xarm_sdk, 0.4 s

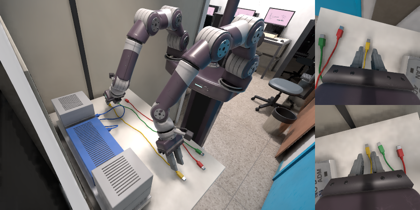R 479 -247 850, -1 -58 -81, -100 3 -1, 26. L 466 248 852, -3 54 -84, 100 4 -1, 26. Base. Camera 773 397 1377, -57 -54 -61, -74 66 11
right.set_servo_cartesian([479.4, -247.0, 850.5, -179.6, -35.5, -91.8])
right.set_gripper_position(237)
left.set_servo_cartesian([465.6, 248.3, 852.2, -179.5, -32.7, 92.2])
left.set_gripper_position(239)
base.move(0.0, 0.0, 0.0)

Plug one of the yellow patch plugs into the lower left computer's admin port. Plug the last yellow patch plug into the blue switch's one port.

right.set_servo_cartesian([479.1, -268.6, 822.2, -179.8, -35.4, -88.5])
left.set_servo_cartesian([464.0, 267.1, 821.2, -179.8, -32.8, 91.0])
base.move(0.1, 0.0, 0.0)
